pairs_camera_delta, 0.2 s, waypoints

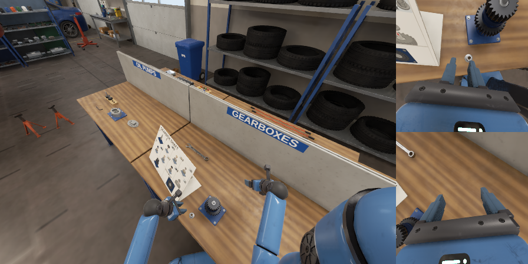R 320 281 824, -4 18 98, 100 -3 5, 85. L -84 403 776, 45 40 80, 52 61 -60, 30. Base. Camera 947, 0 -70 -71

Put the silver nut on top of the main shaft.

R: position x=+14 y=+19 z=+21 rotation rx=+0.5 ry=+1.8 rz=+1.1 | L: position x=+32 y=+23 z=+18 rotation rx=-0.5 ry=+5.3 rz=+5.3 | base forward=+0 left=+0 turn_left=+0.0
